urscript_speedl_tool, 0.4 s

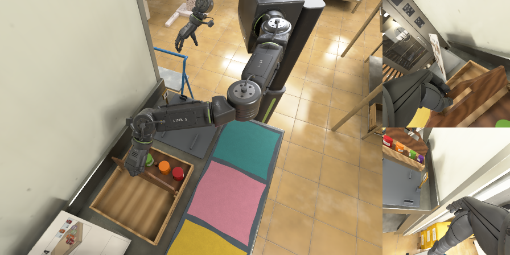R -39 635 867, 0 100 0, -90 0 -43, 81, tips 13 -10 103, 18 89 104, 3 90 105, -11 90 102, -24 88 86. L -214 666 245, -4 100 -3, 47 5 88, 2, tips 11 -31 104, 18 -46 105, 3 -46 105, -8 -36 47, -19 -35 42. Base. Camera 857, -3 85 52, 100 3 0

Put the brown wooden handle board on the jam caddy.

speedl(in_tool([0.000, 0.000, 0.000, 0.00, 0.00, 0.00]), a=5) # right
rq_move(0) # right
set_thumb([0.000, 0.000, 0.000]) # right
set_index([0.000, 0.000, 0.000]) # right
set_middle([0.000, 0.000, 0.000]) # right
set_ring([0.000, 0.000, 0.000]) # right
set_little([0.000, 0.000, 0.000]) # right
speedl(in_tool([0.003, 0.001, 0.006, -0.01, 0.00, -0.02]), a=5) # left
rq_move(255) # left
set_thumb([0.000, 0.000, 0.000]) # left
set_index([0.000, 0.000, 0.000]) # left
set_middle([0.000, 0.000, 0.000]) # left
set_ring([0.000, 0.000, 0.000]) # left
set_little([0.000, 0.000, 0.000]) # left
set_base([0.000, 0.000, 0.000])
